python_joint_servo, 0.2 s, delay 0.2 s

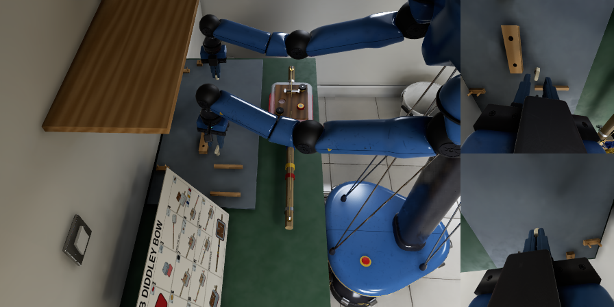R joints 12 61 42 0 -103 -103, 721 -347 72, 0 0 -100, 100 3 0, 7. L joints -19 59 48 0 -107 -82, 688 2 78, 0 0 -100, -98 19 0, 28. Torso joints 576. Base. Camera 493 830 1142, 11 -59 -80, -99 -8 -8
right.servo_j([0.203, 1.072, 0.731, 0.002, -1.803, -1.804])
right.gripper.move(0.007)
left.servo_j([-0.338, 1.024, 0.845, 0.000, -1.868, -1.425])
left.gripper.move(0.028)
torso.move(0.576)
base.move(0.000, 0.000, 0.000)

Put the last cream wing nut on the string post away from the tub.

right.gripper.move(0.000)
left.servo_j([-0.337, 1.021, 0.785, 0.003, -1.812, -1.443])
left.gripper.move(0.025)
